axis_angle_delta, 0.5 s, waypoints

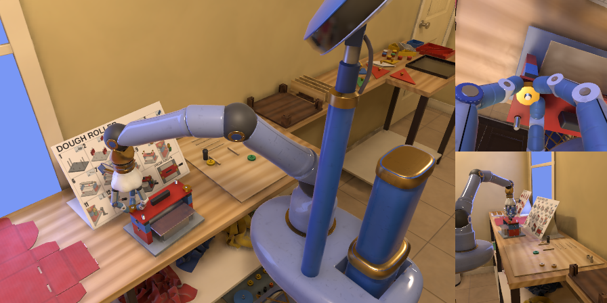R 410 429 128, 0 0 -100, -11 -99 0, 17, tips 0 -18 146, 13 4 144, -10 14 145. Base. Camera -398 738 909, 62 -53 -58, -65 -76 -1

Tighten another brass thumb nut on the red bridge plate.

position: -0.3 0.3 0.0; rotation: 0.00 0.00 -1.00 14.4; gripper: 0.2; thumb: 0.1 1.4 -0.7; index: -1.3 -0.2 -0.6; middle: 1.0 -2.3 -1.0
